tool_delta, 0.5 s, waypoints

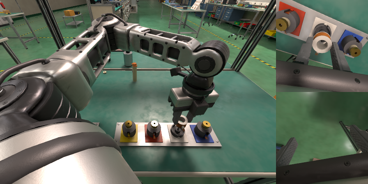R 435 121 -261, 0 100 1, -50 -1 87, 110. L 145 309 218, 0 100 0, 99 0 16, 37. Base. Head 49 41. Camera 403, 0 66 75, 100 0 0

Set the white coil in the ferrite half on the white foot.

R500500500 L499502505500500500497 B500500500
